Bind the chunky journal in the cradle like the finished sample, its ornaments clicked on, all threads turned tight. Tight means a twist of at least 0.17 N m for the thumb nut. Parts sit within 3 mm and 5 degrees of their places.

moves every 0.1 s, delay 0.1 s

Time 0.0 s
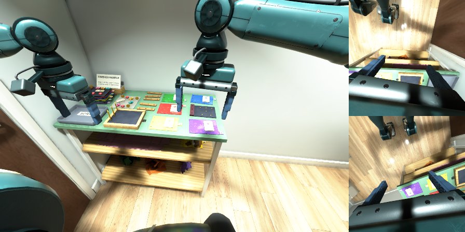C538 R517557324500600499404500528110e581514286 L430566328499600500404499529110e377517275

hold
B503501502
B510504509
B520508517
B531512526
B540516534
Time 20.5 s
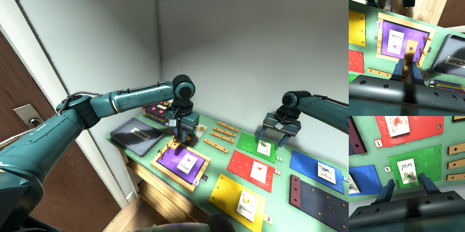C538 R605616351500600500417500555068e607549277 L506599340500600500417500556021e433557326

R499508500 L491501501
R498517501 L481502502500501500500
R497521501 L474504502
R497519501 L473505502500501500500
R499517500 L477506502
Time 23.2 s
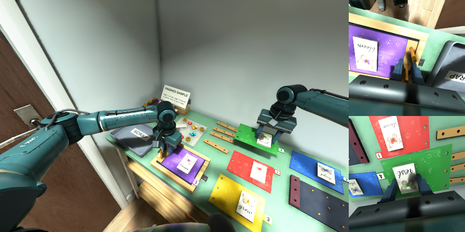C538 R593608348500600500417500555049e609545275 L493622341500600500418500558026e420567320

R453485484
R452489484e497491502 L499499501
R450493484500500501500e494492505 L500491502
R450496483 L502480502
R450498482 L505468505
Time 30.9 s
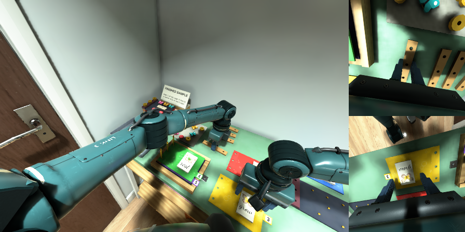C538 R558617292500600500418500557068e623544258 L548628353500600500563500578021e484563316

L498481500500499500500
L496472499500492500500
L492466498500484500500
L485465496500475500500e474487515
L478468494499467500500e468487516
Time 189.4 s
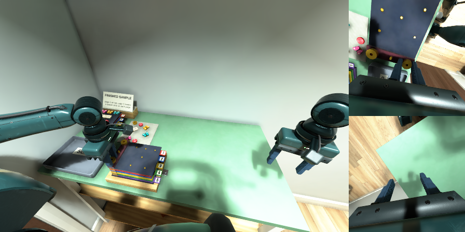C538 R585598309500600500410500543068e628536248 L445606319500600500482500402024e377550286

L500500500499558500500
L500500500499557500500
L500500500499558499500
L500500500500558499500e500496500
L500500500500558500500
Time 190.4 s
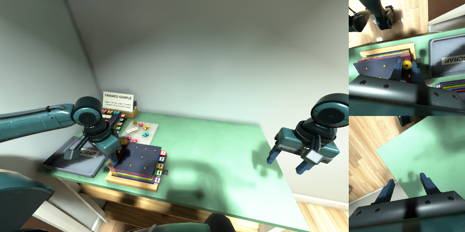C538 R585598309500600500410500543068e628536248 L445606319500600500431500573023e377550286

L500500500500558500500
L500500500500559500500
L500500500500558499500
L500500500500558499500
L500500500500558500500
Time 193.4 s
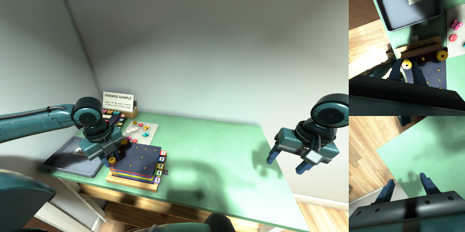C538 R585598309500600500410500543068e628536248 L445606319500600501549499587029e377550286

L500500500500443501500
L500500500500443500500
L500500500500443500500
L500500500500444500500
L500500500500444501500
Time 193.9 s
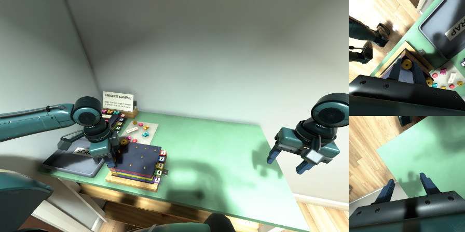C538 R585598309500600500410500543068e628536248 L445606319500600500458500591029e377549286

L500500500500444501500
L500500500500444500500
L500500500500443500500
L500500500500444500500
L500500500500444500500
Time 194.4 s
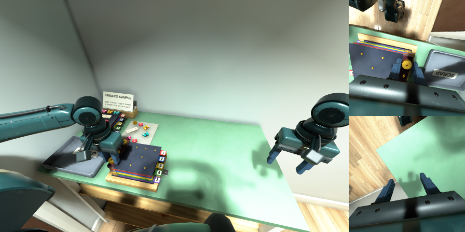C538 R585598309500600500410500543068e628536248 L444606319500600500400500501029e377550286

L500500500500443501500
L500500500500443501500
L501500500501444500500
L500500500501444500500e500496500
L500500500500447500500
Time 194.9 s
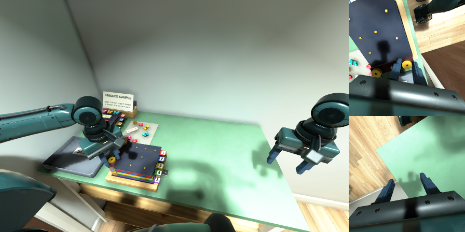C538 R585598309500600500410500543068e627536248 L445606319500600500440500420029e377550286

L500500501500462500500
L500500500500481500482
L500500500500493500500
L500500500500497500500
hold
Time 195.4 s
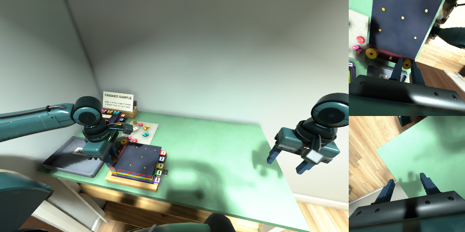C538 R585598309500600500410500543068e628536248 L445606319500600500492500400023e377550286

hold
L500500500500521500500
L500500500500542500500
L500500500500551500500
L500500500500551500500
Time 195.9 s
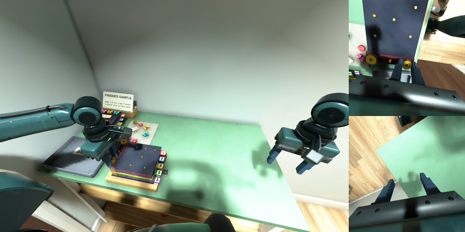C538 R585598309500600500410500543068e627536248 L445606319500600500465500406022e377550286

L500500500500551500500
L500500500500551500500
L500500500500552500500
L500500500499552500500
L500500500499551500500
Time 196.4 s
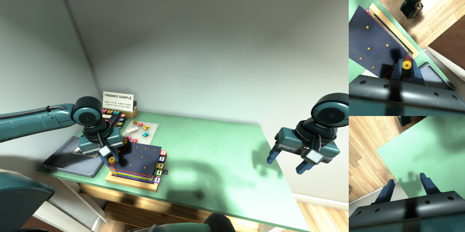C538 R585598309500600500410500543068e628536248 L445606319500600500404500473022e377550286

L500500500499551499500
L500500500500551499500
L500500500500550499500
L500500500500545500500
L501500500500541500500
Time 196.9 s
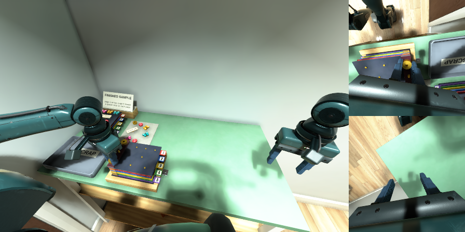C538 R585598309500600500410500543068e628536248 L444606319500600500426500567022e377550286

L501500500499538500500
L501500500499538500500e500496502
L500500500499538499500
L500500500500537499500
L500500500500537499500
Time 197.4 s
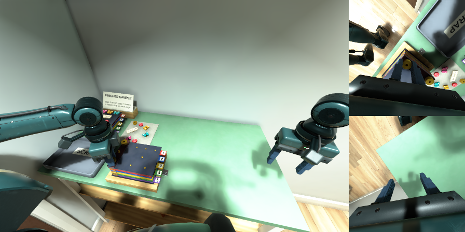C538 R585598309500600500410500543068e628536248 L444606319500600500487500599022e377549286

L501500500500537500500
L501500500500538500500
L501500500499538500500
L500500500499538500500
L500500500499536499500
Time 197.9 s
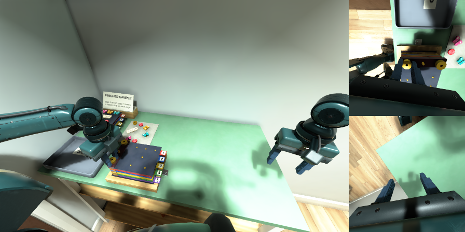C538 R585598309500600500410500543068e628536248 L445606319500600500547500588022e377550286

L500500499500528500500
L500500500500492500500
hold
hold
hold
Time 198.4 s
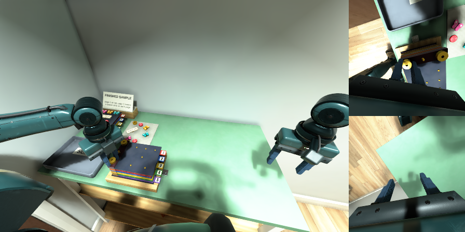C538 R585598309500600500410500543068e627536248 L445606319500600500563500577022e377550286

hold
L500500500500519500500
L500500500500535500500
L500500500500528500500
L500500500500511500500
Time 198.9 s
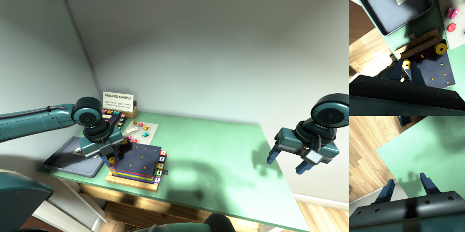C538 R585598309500600500410500543068e628536248 L445606319500600500583500556022e377550286

hold
hold
L500500500500501500510
L500500500500501500507
hold
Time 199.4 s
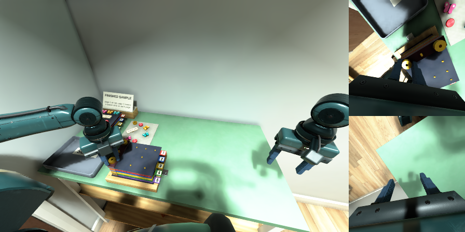C538 R585598309500600500410500543068e628536248 L444606319500600500585500552030e377550286

hold
L500495501500500500505
L500486503500499500500
L500484514500496500500
L500491531500492500500
L499498545500488500500
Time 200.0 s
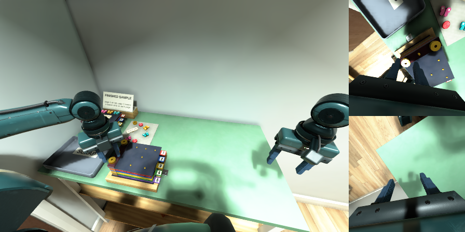C538 R585598309500600500410500543068e627536248 L444602322500600501584500554034e378550287

L499500552500486500500
L499500553500486500500
L499500552500487500500e521505526
L498501553500487501500e523504526
L498501554501486501500
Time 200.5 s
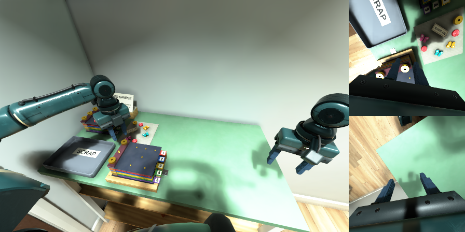C538 R585598309500600500410500543068e628536248 L444601348500600499569500572034e387555300

L499503553501485500500
L498505552501485500500
L498511552501486501500
L499518550501486501500
L499522546501486500500
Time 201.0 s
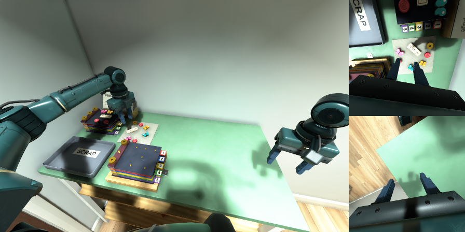C538 R585598309500600500410500543068e628536248 L443604379500600499546501589034e407558316

L499525540501487500500
L498524531501490501500
L499519521501493501500
L499511512501495501500
hold
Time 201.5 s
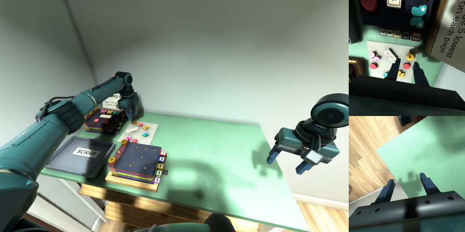C538 R585598309500600500410500543068e627536248 L443614395500600499529501596034e423559323

hold
hold
L501509501500503500500
L501518502500505499500
L501522502500505499500
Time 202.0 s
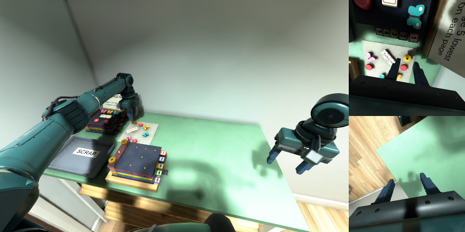C538 R585598309500600500410500543068e628536248 L443617397499600500530500596034e426560324

L501520501501504500500
L501516500501503500500
L501513500500501500486
L500508500
hold
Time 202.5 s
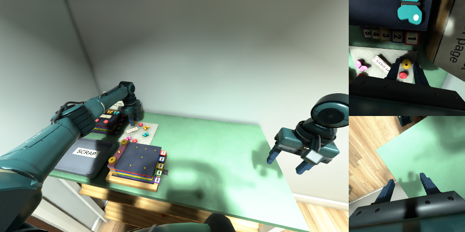C538 R585598309500600500410500543068e628536248 L443626397500600500534500594034e429563324

hold
L500498500
L500491500500500500496
L500481500500497500500
L500472497500481500500
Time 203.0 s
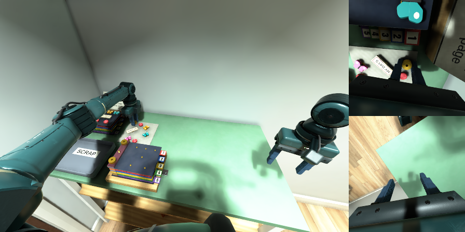C538 R585598309500600500410500543068e628536248 L443625397500600500534500594024e428563324

L500468493500464500500e479490496
L499469485500453501500e471492492
L499471477499449500500e467496488
L498476470499447500500e466500485
L498482466499447500500e466501482
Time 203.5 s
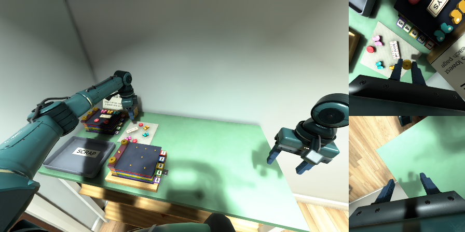C538 R585598309500600500410500543068e627536248 L443609389500600501462499593024e412559319

L498487463499446500500
L498489462499446500500
L498492462499446500500
L498494462499447500500
L498496461499447501500
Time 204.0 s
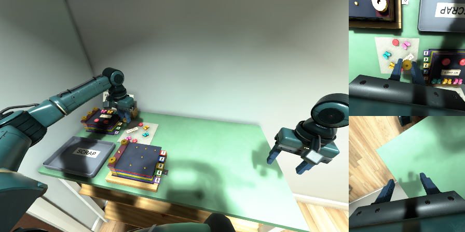C538 R585598309500600500410500543068e628536248 L442603372500600501405500530024e399560310

L498497460499446500500
L499498461500446500500
L499499461500446500500e478491478
L498500462500447500500
L498500461499446500500
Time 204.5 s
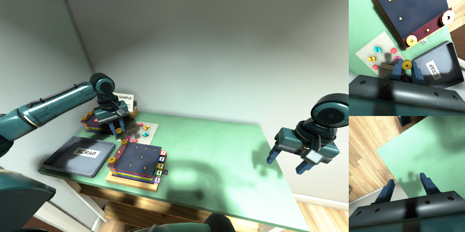C538 R585598309500600500410500543068e628536248 L441601350500600501422500438024e387559299

L498500461499447500500
L498500464500451500500
L499500472500461500500
L499500481500472500500
L500500491500485500500
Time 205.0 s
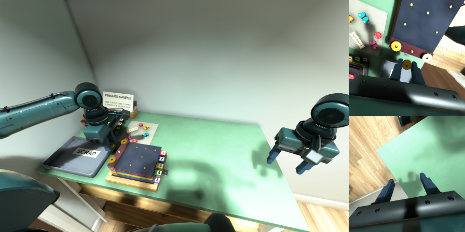C538 R585598309500600500410500543068e628536248 L440602331500600501499501400024e379553288

L500500497
hold
hold
L509500502
L518501503499500500500
